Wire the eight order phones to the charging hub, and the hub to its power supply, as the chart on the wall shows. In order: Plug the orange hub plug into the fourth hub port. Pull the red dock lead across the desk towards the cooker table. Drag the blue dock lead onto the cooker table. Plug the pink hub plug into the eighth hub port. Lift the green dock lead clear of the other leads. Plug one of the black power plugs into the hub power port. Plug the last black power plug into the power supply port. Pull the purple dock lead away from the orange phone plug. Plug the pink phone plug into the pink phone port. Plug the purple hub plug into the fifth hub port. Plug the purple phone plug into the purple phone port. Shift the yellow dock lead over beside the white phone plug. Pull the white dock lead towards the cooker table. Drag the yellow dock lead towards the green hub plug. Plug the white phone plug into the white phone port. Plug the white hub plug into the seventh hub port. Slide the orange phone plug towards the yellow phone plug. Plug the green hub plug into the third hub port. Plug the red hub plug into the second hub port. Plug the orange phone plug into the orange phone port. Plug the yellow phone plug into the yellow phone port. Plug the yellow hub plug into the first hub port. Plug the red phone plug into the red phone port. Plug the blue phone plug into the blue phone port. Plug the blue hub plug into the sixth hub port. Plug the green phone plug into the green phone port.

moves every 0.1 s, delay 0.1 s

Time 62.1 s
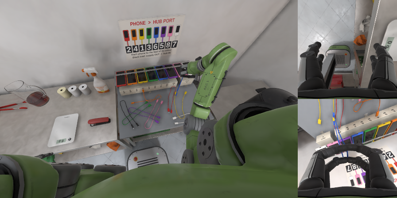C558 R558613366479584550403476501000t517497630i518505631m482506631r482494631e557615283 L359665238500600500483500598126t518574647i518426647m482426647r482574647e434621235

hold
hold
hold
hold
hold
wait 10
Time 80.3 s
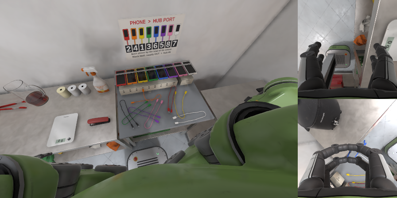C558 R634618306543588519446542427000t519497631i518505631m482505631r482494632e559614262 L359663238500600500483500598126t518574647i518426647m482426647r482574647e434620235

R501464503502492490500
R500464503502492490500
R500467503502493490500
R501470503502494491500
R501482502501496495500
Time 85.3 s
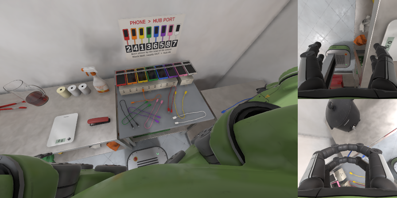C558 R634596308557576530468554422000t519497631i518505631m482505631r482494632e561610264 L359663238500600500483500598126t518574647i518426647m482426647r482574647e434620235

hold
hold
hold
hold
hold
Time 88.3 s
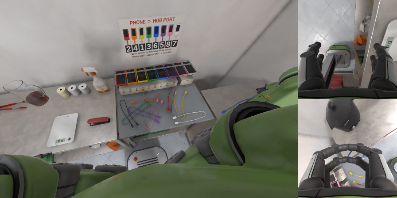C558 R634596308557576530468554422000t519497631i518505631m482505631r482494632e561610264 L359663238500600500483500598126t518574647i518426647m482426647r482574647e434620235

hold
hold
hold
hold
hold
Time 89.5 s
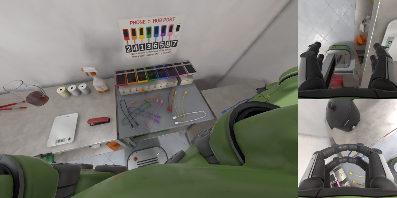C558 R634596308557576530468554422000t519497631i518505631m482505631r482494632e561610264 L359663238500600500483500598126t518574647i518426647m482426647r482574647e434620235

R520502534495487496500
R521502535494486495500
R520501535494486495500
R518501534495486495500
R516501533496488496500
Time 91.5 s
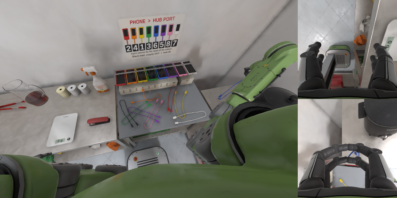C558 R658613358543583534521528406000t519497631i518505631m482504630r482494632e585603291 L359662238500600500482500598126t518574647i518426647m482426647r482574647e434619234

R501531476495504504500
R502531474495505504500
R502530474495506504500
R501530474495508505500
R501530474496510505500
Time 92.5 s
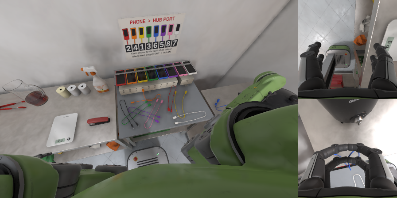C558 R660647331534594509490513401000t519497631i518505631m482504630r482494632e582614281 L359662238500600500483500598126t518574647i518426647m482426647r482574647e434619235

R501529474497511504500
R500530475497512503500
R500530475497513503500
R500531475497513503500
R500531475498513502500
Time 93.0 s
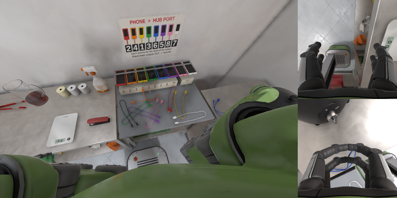C558 R660663317527596497467506406000t519497631i518505631m482504630r482494632e581620277 L359662238500600500483500598126t518574647i518426647m482426647r482574647e434619235

R500531476498512502500
R500529477498512502500
R500525480498510502500
R499518487499506501500
R500512494
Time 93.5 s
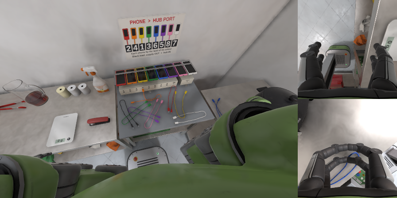C558 R660680305521597488447500415000t519497631i518505631m482504630r482494632e581624274 L359662238500600500483500598126t518574647i518426647m482426647r482574647e434619235

R500508497
R499507498
R499504499
R499503499
Re501504501
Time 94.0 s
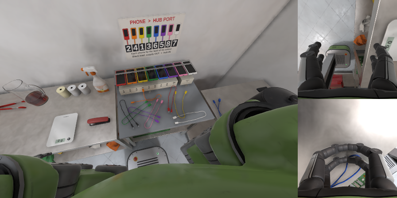C558 R660684303521597487445501416000t519497631i518505631m482504630r482494632e581626273 L359662238500600500482500598126t518574647i518426647m482426647r482574647e434619235

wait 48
R499502499t500522479i500466466m500469469r500533465
Rt500513487i500476479m500479481r500524478
R500501499t500498497i500497494m500498495r500504493
R500500499t500488500i500510499m500511500r500491498
R500498500i500511500m500513501r500489499
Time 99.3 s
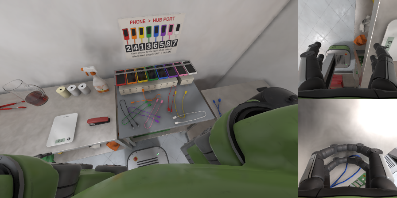C558 R660684303520597487445500416000t519494629i518505630m482505628r482493631e581626273 L359662238500600500483500598126t518574647i518426647m482426647r482574647e434619235

R500494500m500513503r500489501
R500486500m500505501r500495501
R498478500t500499500i500502500
R490475504501503501500t500496500i500504500m500502500r500497500
R479478508501506501500
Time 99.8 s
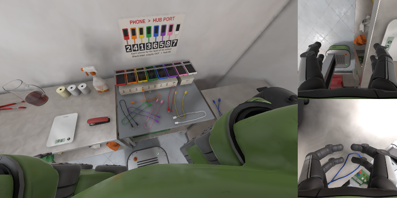C558 R659677303521597487445501417016t519484631i518516630m482517630r482483630e581625273 L359662238500600500483500598126t518574647i518426647m482426647r482574647e434619235

R467487514502510502500
R456496519503514503500
R451500522503515503500i500501500
R451501522503515502500
R451502521504515503500
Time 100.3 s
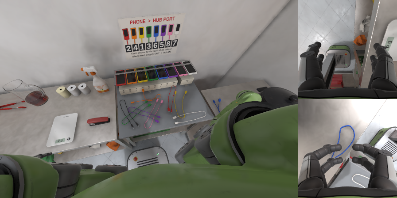C558 R639672313515598488428503430023t519480631i518519630m482519630r482480631e572625273 L359662238500600500483500598126t518574647i518426647m482426647r482574647e434619235

R451501521504515503500
R450501521504515503500
R451501521503515503500
R451502521503515504500
R450502522504516504500
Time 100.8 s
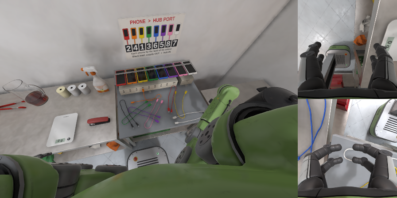C558 R613673324509599491412504453023t519480631i518520630m482519630r482480631e562628271 L359662238500600500483500598126t518574647i518426647m482426647r482574647e434619235

R450502521504516503500
R451501521504515503500
R451501521504515504500
R450501521504515504500
R450501518504515503500
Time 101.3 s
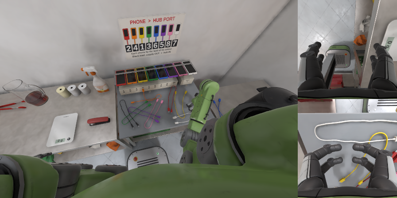C558 R586673336503600497402502480023t519480631i518520630m482519630r482480631e555631270 L359662238500600500483500598126t518574647i518426647m482426647r482574647e434619235

R451501516503515502500
R453501511502515502500
R455501506501515502500
R456501502501515501500
R455501501500515501500e492500498
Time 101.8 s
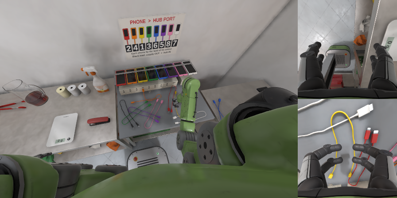C558 R561674342501600500400501507023t519480631i518520630m482519630r482480631e551635270 L359662238500600500483500598126t518574647i518426647m482426647r482574647e434619235

R455501501500515501500e492498500
R456501501500515501500e493499501
R456501501500515501500
R456500501500514501500
R459500501501513501500
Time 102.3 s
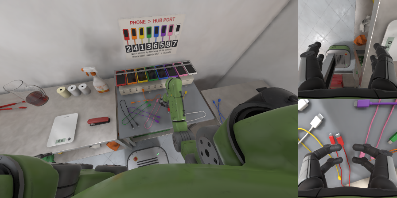C558 R536675343501600499406501535023t519480631i518520630m482519630r482480631e546636271 L359663238500600500482500598126t518574647i518426647m482426647r482574647e434619235

R465500501501512501500e492500506
R479500500500507502500e495499504
Re499499502
R501499499500500501500
hold
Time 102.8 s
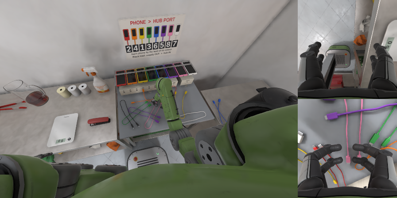C558 R524676344500600500412500547023t519480631i518520630m482519630r482480631e543637273 L360663238500600500483500598126t518574647i518426647m482426647r482574647e434620235

R501500499
R500502499
R501510500500499500500
R502519502500498500500
R503522503
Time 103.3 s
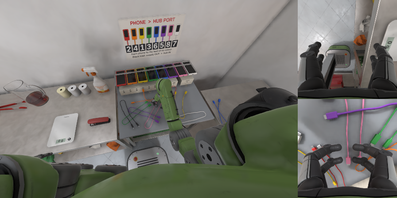C558 R524679344500600499411501546023t519480631i518520630m482519630r482480631e543637273 L359663238500600500483500598126t518574647i518426647m482426647r482574647e434620235

R503520504501498500500
R504513506
R506506508
R507501509
R506500509
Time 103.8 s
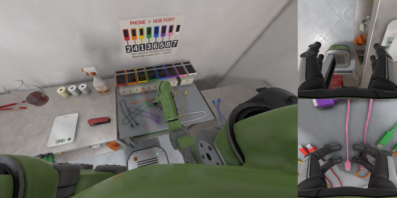C558 R526686348501600500410501544023t519480630i518519630m482519630r482480630e544640274 L359663238500600500483500598126t518574647i518426647m482426647r482574647e434620235

R504500507
R503501504t500503500i500498500m500498500r500503500
R502501502t500505500i500495500m500495500r500505500
hold
Rt500503500i500496500m500496500r500505500
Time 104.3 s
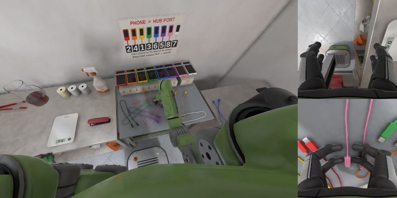C558 R527687351500600500410500544017t519484630i518517630m482516630r482484630e543639277 L359663238500600500483500598126t518574647i518426647m482426647r482574647e434620235

Rt500503500i500496500m500495500r500505500
Ri500496500m500500501r500499500
Rt500503500i500496500m500501500r500499500
Rt500503501i500496501m500501500
Rt500503500i500496500
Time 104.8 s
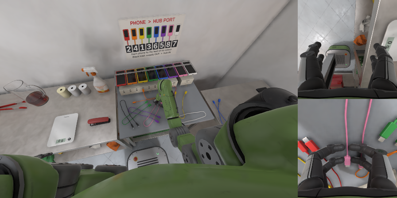C558 R527686351501600501410500544006t519488630i518511630m482515630r482485630e543639277 L359663238500600500483500598126t518574647i518426647m482426647r482574647e434620235

Rt500503500i500495500
Rt500503500i500495500
Rt500503500i500495500
Rt500503500i500495500
Rt500504500i500495500
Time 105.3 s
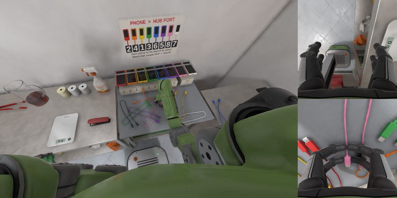C558 R527686351500600500410500544000t519492631i518506631m482516631r482485631e543639277 L359663238500600500483500598126t518574647i518426647m482426647r482574647e434620235

Rt500504496i500492495m500492496r500508496
Rt500514489i500479483m500478486r500522486
Rt500522480i500469469m500468474r500532474
Rt500524479i500467466m500467471r500533471
Ri500468468m500467472r500533472
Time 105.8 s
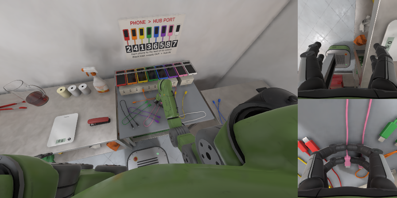C558 R527686351500600500410500544000t519493630i518505630m482513629r482486629e543639277 L359663238500600500483500598126t518574647i518426647m482426647r482574647e434620235

Ri500468468
hold
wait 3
R501499498
R501490498
R501480499500499500500
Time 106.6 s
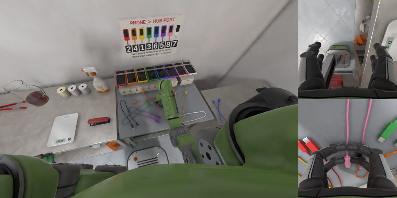C558 R527686350500600500410500544000t519493630i518505630m482513629r482486630e543639277 L359663238500600500483500598126t518574647i518426647m482426647r482574647e434620235

R506476505500494500500
R514477514499487500500
R524483526499478500500
R532490534500471500500
R535497538500468500500
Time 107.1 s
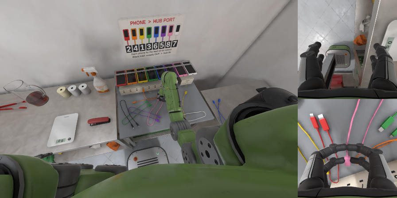C558 R535676359500600500402500521000t519493630i518505630m482513629r482486630e544634284 L359663238500600500482500598126t518574647i518426647m482426647r482574647e434620235

R533501539500469500500
R522505536501478500500
R511507531501487500500t499522480
R504505519
R501501506502498500500
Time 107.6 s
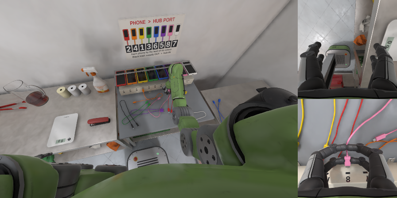C558 R546678377500600499402500480000t519493630i518505630m482513629r482486630e547627300 L359663238500600500483500598126t518574647i518426647m482426647r482574647e434619234

Rt499523480
Ri500467467r500534471
hold
hold
hold
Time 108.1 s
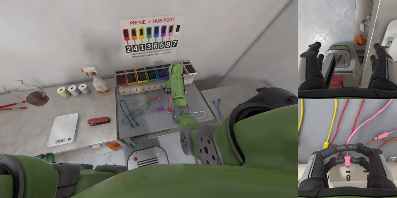C558 R546678378500600500402500479000t518493630i518505630m482513629r482486630e548626302 L359663238500600500482500598126t518574647i518426647m482426647r482574647e434620234

R500500500
R500500499
hold
hold
hold
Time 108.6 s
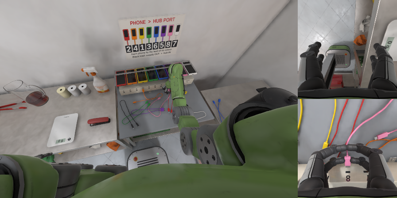C558 R546678378500600500402500479000t518493630i518505630m482514630r482486630e548627301 L359663238500600500483500598126t518574647i518426647m482426647r482574647e434620234

hold
R499500507
R497500514
R497500514
R498499509
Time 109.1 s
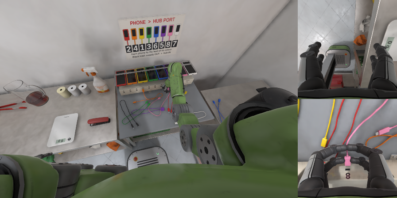C558 R545678382500600500402500480000t518493630i518505630m482514630r482486630e547625304 L359663238500600500482500598126t518574647i518426647m482426647r482574647e434620234

R499498507
R499497507
R499496509
R498496511
hold
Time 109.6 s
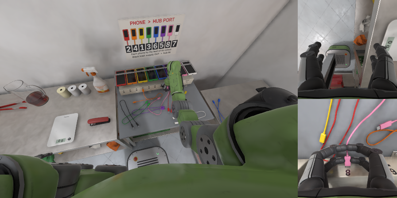C558 R544678386500600500402500480000t518493630i518505630m482514630r482487630e547623309 L359663238500600500482500598126t518574647i518426647m482426647r482574647e434620235

hold
hold
R500497502
R501497498i500468468
Rt501515487i500476479m500474480r500527480
Rt501500496i500496494m500490494r500510494
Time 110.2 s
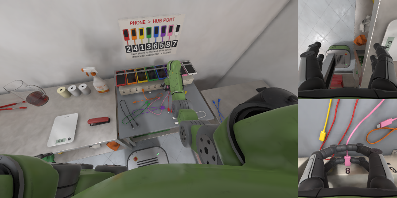C558 R545678385500600500402500480000t518493630i518505630m482513630r482486630e547622309 L359663238500600500483500598126t518574647i518426647m482426647r482574647e434620235

Rt500489501i500513500m500504500r500496500
Rt500488501i500516501m500507501r500494501
Rt500489502i500517502m500508501r500493500
Rt500496500i500507501m500505501
R501500499m500501500r500499500
